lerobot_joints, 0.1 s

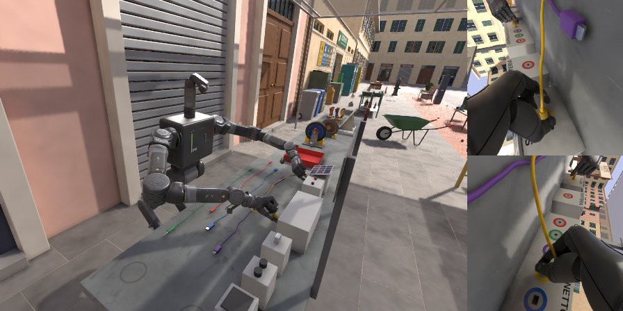R joints 73 47 -84 94 58 -17 -50, 625 -136 46, 85 1 -52, 0 100 0, 0, tips 18 42 125, 17 51 125, 7 45 62, -10 43 56, -22 42 51. L joints 57 62 -59 80 123 -35 -125, 620 342 45, 83 -1 -55, 2 100 0, 13, tips 15 -27 122, 18 -67 126, 7 -43 72, -10 -40 63, -21 -39 57. Torso joints 270. Base. Camera 855 -922 653, -47 80 -38, 85 53 5
{"right_j1.pos": 73.3, "right_j2.pos": 47.0, "right_j3.pos": -84.3, "right_j4.pos": 94.3, "right_j5.pos": 57.8, "right_j6.pos": -17.4, "right_j7.pos": -50.0, "right_grip.pos": 0, "right_thumb_x.pos": 18.4, "right_thumb_y.pos": 42.0, "right_thumb_z.pos": 124.9, "right_index_x.pos": 16.7, "right_index_y.pos": 50.5, "right_index_z.pos": 125.3, "right_middle_x.pos": 6.7, "right_middle_y.pos": 44.9, "right_middle_z.pos": 61.6, "right_ring_x.pos": -9.7, "right_ring_y.pos": 43.0, "right_ring_z.pos": 55.8, "right_little_x.pos": -21.7, "right_little_y.pos": 41.6, "right_little_z.pos": 51.2, "left_j1.pos": 57.2, "left_j2.pos": 61.7, "left_j3.pos": -59.1, "left_j4.pos": 79.6, "left_j5.pos": 123.3, "left_j6.pos": -35.2, "left_j7.pos": -125.4, "left_grip.pos": 14, "left_thumb_x.pos": 14.5, "left_thumb_y.pos": -26.7, "left_thumb_z.pos": 122.2, "left_index_x.pos": 18.3, "left_index_y.pos": -66.7, "left_index_z.pos": 126.1, "left_middle_x.pos": 6.6, "left_middle_y.pos": -42.8, "left_middle_z.pos": 72.1, "left_ring_x.pos": -9.9, "left_ring_y.pos": -39.9, "left_ring_z.pos": 62.9, "left_little_x.pos": -21.0, "left_little_y.pos": -38.6, "left_little_z.pos": 57.3, "t1.pos": 270.1, "forward.pos": 0.0, "left.pos": 0.0, "turn_left.pos": 0.0}

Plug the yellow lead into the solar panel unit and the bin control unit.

{"right_j1.pos": 72.7, "right_j2.pos": 46.8, "right_j3.pos": -84.2, "right_j4.pos": 94.0, "right_j5.pos": 57.2, "right_j6.pos": -17.2, "right_j7.pos": -49.8, "right_grip.pos": 0, "right_thumb_x.pos": 18.1, "right_thumb_y.pos": 66.4, "right_thumb_z.pos": 114.1, "right_index_x.pos": 20.9, "right_index_y.pos": 28.3, "right_index_z.pos": 114.7, "right_middle_x.pos": 6.7, "right_middle_y.pos": 44.5, "right_middle_z.pos": 63.2, "right_ring_x.pos": -10.7, "right_ring_y.pos": 43.0, "right_ring_z.pos": 55.8, "right_little_x.pos": -21.2, "right_little_y.pos": 41.0, "right_little_z.pos": 51.8, "left_j1.pos": 57.2, "left_j2.pos": 61.6, "left_j3.pos": -59.2, "left_j4.pos": 79.5, "left_j5.pos": 123.3, "left_j6.pos": -35.2, "left_j7.pos": -125.4, "left_grip.pos": 20, "left_thumb_x.pos": 14.5, "left_thumb_y.pos": -23.7, "left_thumb_z.pos": 123.2, "left_index_x.pos": 16.3, "left_index_y.pos": -69.7, "left_index_z.pos": 126.1, "left_middle_x.pos": 6.6, "left_middle_y.pos": -43.4, "left_middle_z.pos": 73.6, "left_ring_x.pos": -9.9, "left_ring_y.pos": -39.9, "left_ring_z.pos": 64.9, "left_little_x.pos": -21.3, "left_little_y.pos": -38.9, "left_little_z.pos": 59.8, "t1.pos": 270.0, "forward.pos": 0.0, "left.pos": 0.0, "turn_left.pos": 0.0}
